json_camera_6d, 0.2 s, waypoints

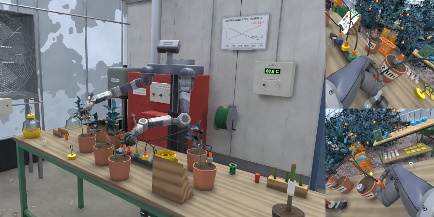R -560 79 1919, 47 67 -58, -81 8 -58, 2, tips 18 34 106, 18 58 108, 6 46 62, -10 44 56, -22 42 51. L -277 221 1694, -84 49 -23, -36 -18 92, 0, tips 19 -39 106, 19 -52 108, 6 -43 71, -10 -40 63, -21 -39 57. Base. Camera 624, 3 -98 -18
{"right": {"position": [-0.560, 0.079, 1.919], "rotation": [0.337, -0.741, -0.580, -0.813, 0.081, -0.577], "gripper": 0.002, "thumb": [0.018, 0.034, 0.106], "index": [0.018, 0.058, 0.108], "middle": [0.006, 0.046, 0.062], "ring": [-0.010, 0.044, 0.056], "little": [-0.022, 0.042, 0.051]}, "left": {"position": [-0.277, 0.221, 1.694], "rotation": [-0.405, -0.854, -0.325, -0.356, -0.180, 0.917], "gripper": 0.000, "thumb": [0.019, -0.039, 0.106], "index": [0.019, -0.052, 0.108], "middle": [0.006, -0.043, 0.071], "ring": [-0.010, -0.040, 0.063], "little": [-0.021, -0.039, 0.057]}, "base": [0.000, 0.000, 0.000]}

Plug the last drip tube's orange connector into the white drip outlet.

{"right": {"position": [-0.560, 0.079, 1.919], "rotation": [0.338, -0.742, -0.580, -0.813, 0.081, -0.577], "gripper": 0.000, "thumb": [0.019, 0.045, 0.101], "index": [0.020, 0.046, 0.100], "middle": [0.006, 0.046, 0.062], "ring": [-0.010, 0.044, 0.055], "little": [-0.022, 0.042, 0.051]}, "left": {"position": [-0.274, 0.220, 1.695], "rotation": [-0.405, -0.855, -0.324, -0.356, -0.179, 0.917], "gripper": 0.000, "thumb": [0.022, -0.063, 0.087], "index": [0.025, -0.029, 0.088], "middle": [0.006, -0.043, 0.068], "ring": [-0.010, -0.040, 0.060], "little": [-0.020, -0.040, 0.054]}, "base": [0.000, 0.000, 0.000]}
